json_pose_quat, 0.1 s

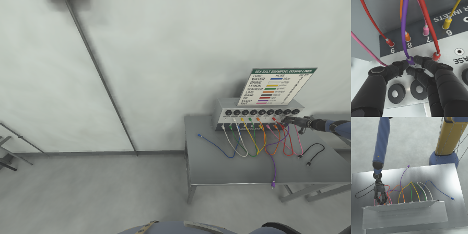R 823 -959 1041, 78 -6 -62, 26 93 25, 0, tips 0 -13 177, 15 18 178, -15 2 174. Base. Camera 138 -14 1745, 73 0 -68, -1 -100 -1
{"arm": {"position": [0.823, -0.959, 1.041], "rotation": [0.432, 0.177, 0.883, 0.055], "gripper": 0.000, "thumb": [0.000, -0.013, 0.177], "index": [0.015, 0.018, 0.178], "middle": [-0.015, 0.002, 0.174]}, "base": [0.000, 0.000, 0.000]}

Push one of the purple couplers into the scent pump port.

{"arm": {"position": [0.828, -0.957, 1.042], "rotation": [0.432, 0.180, 0.882, 0.054], "thumb": [0.000, -0.005, 0.173], "index": [0.015, 0.002, 0.172]}}
